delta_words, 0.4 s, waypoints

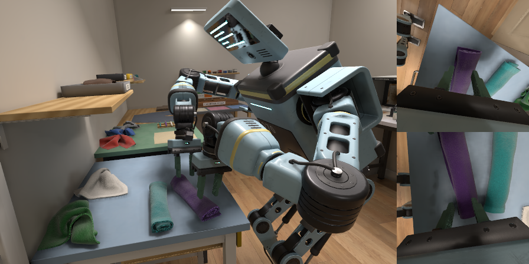R -64 343 753, -2 97 -26, -88 -14 -46, 41. L 11 344 611, -17 98 3, -88 -14 -46, 41. Base. Camera 1162, -1 25 97, 100 5 0

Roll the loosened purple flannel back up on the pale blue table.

R down 28 tipaway 0 L down 30 tipaway 0 B500500500
